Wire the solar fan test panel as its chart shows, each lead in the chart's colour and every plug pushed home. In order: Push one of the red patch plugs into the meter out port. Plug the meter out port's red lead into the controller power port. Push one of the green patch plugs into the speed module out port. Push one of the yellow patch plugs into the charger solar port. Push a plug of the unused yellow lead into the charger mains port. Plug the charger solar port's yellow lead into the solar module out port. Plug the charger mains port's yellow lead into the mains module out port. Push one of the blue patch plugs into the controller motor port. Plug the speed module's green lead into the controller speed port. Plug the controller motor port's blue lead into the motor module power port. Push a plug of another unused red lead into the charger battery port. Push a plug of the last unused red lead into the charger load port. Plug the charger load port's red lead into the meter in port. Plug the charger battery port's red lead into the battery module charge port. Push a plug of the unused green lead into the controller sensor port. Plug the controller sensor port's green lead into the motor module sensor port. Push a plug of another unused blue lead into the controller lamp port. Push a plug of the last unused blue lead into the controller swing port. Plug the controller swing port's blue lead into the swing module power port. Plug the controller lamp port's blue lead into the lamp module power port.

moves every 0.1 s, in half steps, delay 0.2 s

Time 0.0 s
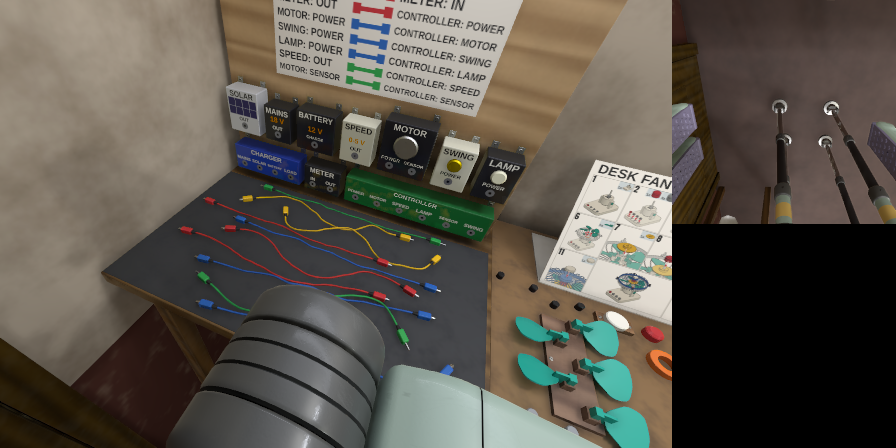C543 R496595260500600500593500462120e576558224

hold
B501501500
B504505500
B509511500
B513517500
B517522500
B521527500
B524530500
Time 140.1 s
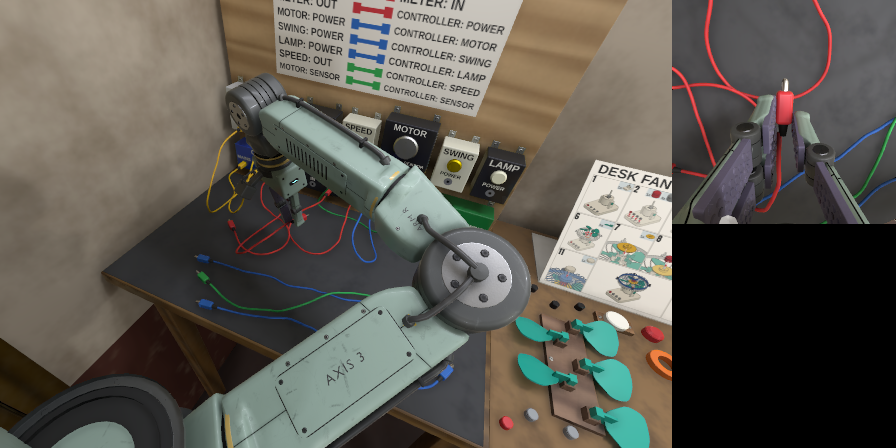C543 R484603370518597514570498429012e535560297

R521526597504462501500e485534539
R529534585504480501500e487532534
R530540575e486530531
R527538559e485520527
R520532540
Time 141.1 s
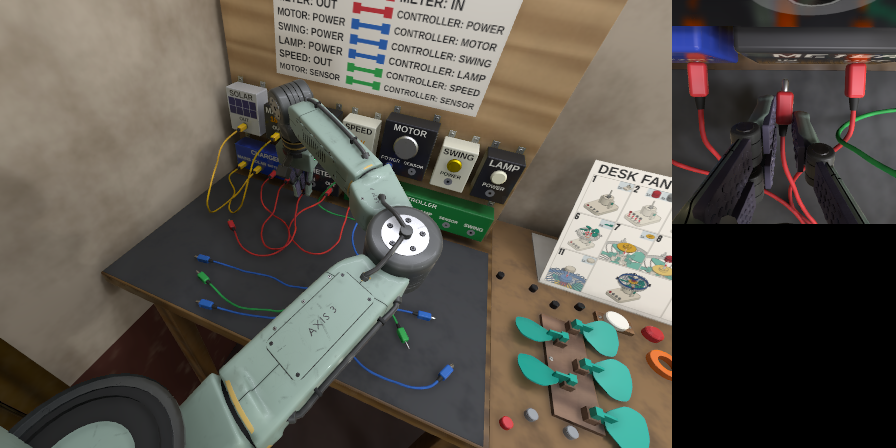C543 R488615408509597522593500462012e526572317

hold
R502502501
hold
R502500501
hold
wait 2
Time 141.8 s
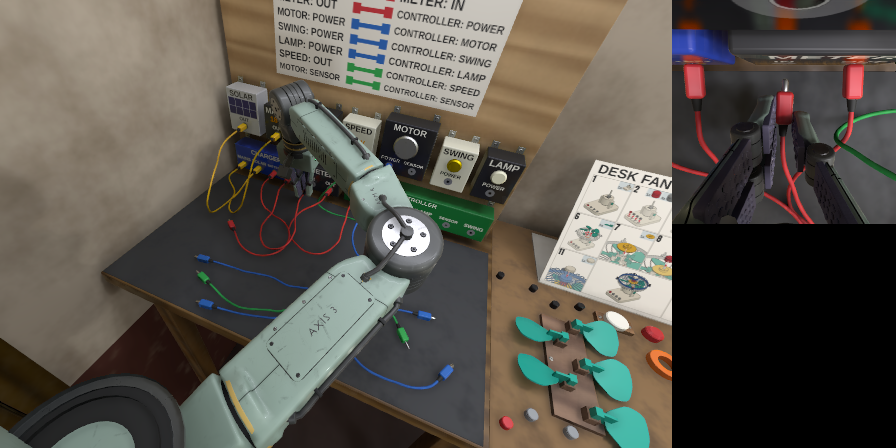C543 R488615408509597522592500462012e526572317

R504500506503496499500
R508502513503494499500
R508502515503496499500
R506500515
R506500515
R507500517
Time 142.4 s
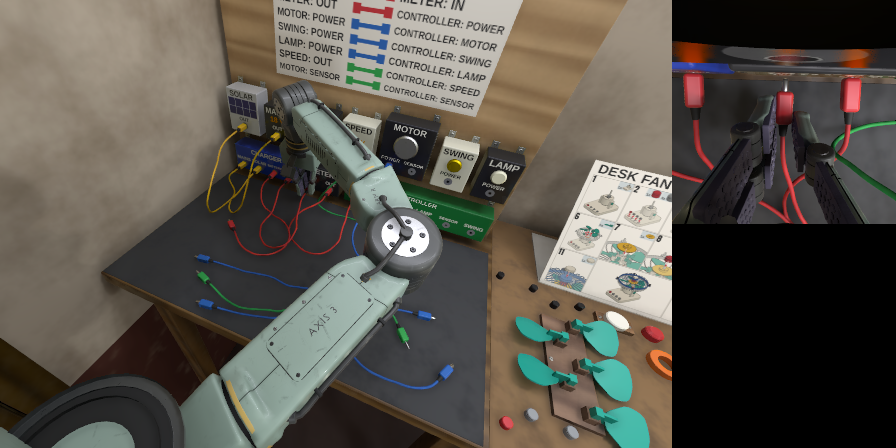C543 R490616410509597523594500465012e526573317

R508500520
R510500520
hold
hold
R504500506
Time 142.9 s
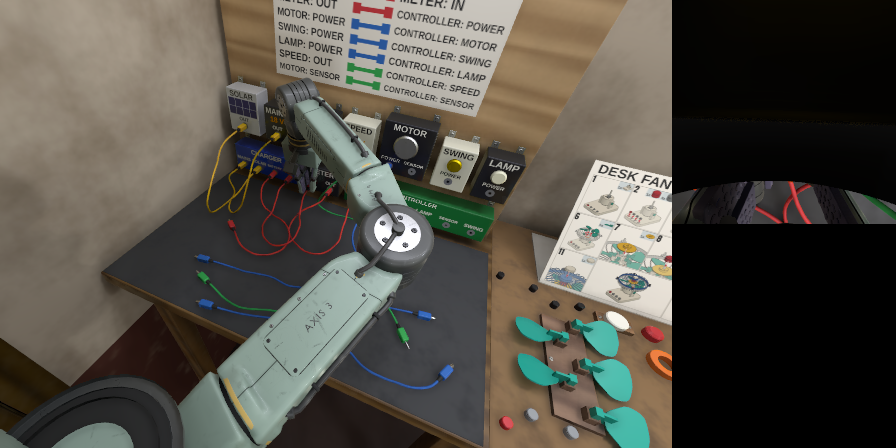C543 R490615412509597522594500465012e524573319

R501500498
R501500496
hold
hold
R501500498500502500514
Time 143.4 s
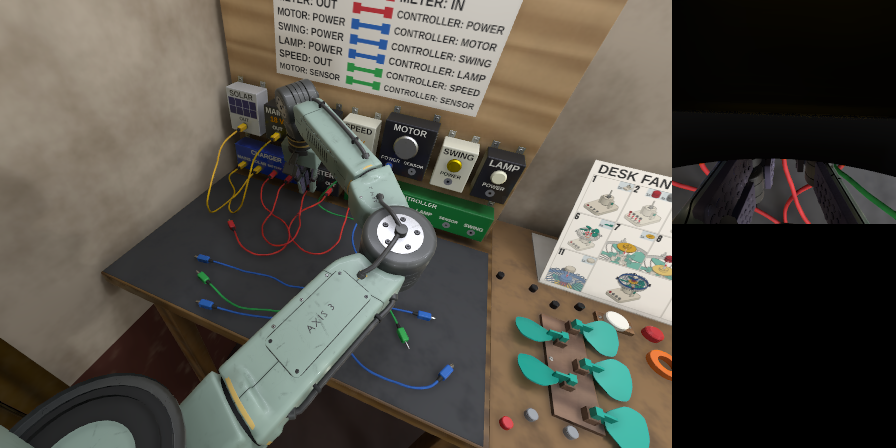C543 R490616412509597524594500465012e525574318

R502500501
R502498501
R499496497
R494482487
R488468473e504474487
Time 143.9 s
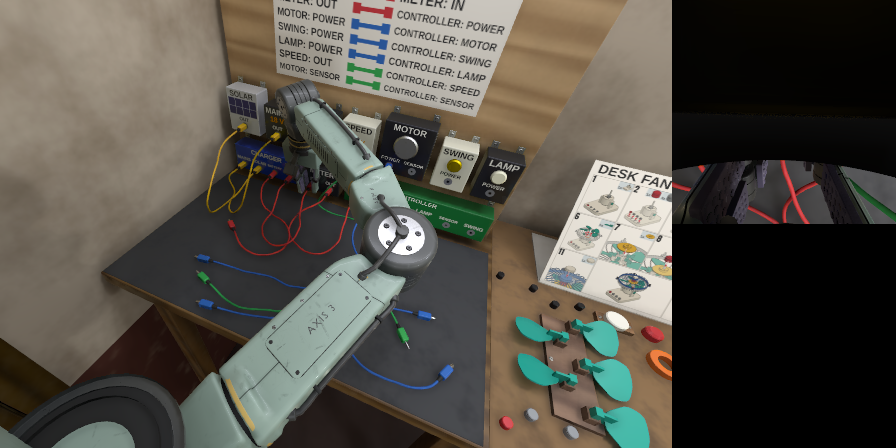C543 R491616412509597524593500464025e525574318

R477462448
R465464427500496500500
R458474415497480501500
R453482407496464501500e531494456
R443490399494450500500e531500457
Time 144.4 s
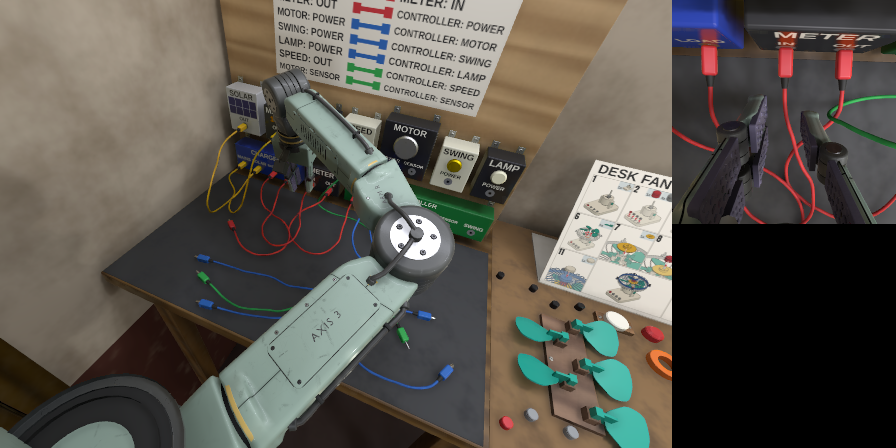C543 R485608402509596525594500465026e528569313

R427494394494440500500e523508470
R407504417494438500500e504514501
R390514445494438500500e482516534
R395524487494444500500e464516558
R410534517494452500500e458520564
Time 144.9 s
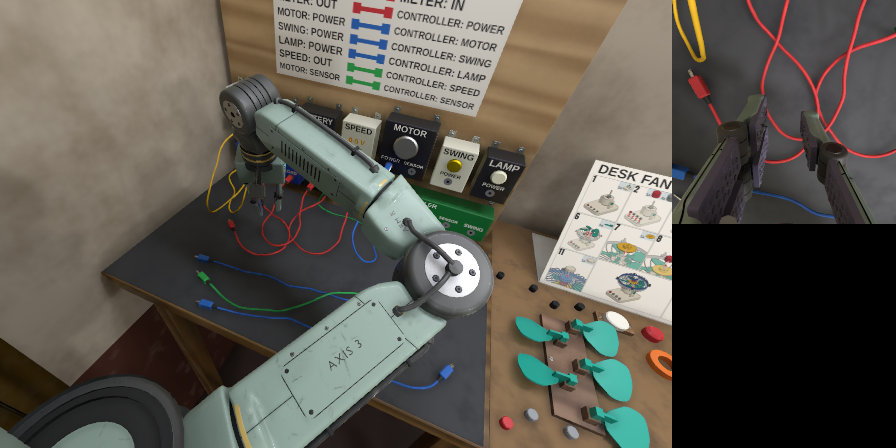C543 R468605376499597523599499511026e534570305

R446540529496462501500
R479540525497474501500
R498524514500486500500
R501508504500496500500
R500500500
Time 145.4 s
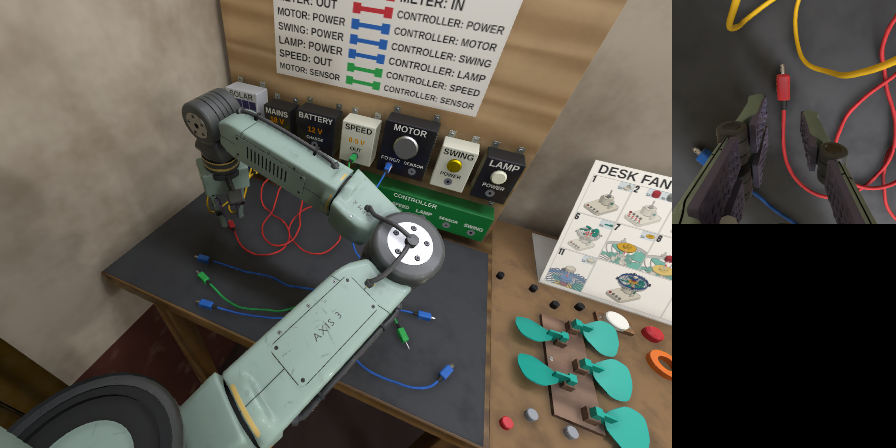C543 R449614378491598517587500549026e526575317

hold
R500502500
R497520503
R494540506
R494542506
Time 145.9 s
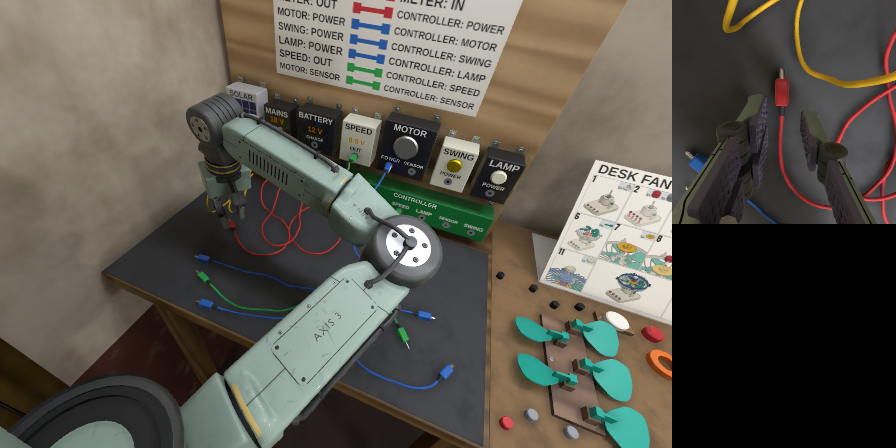C543 R449616379491598517586500551026e526576318

R496534505
R499520502e500504500
R499512502
hold
hold
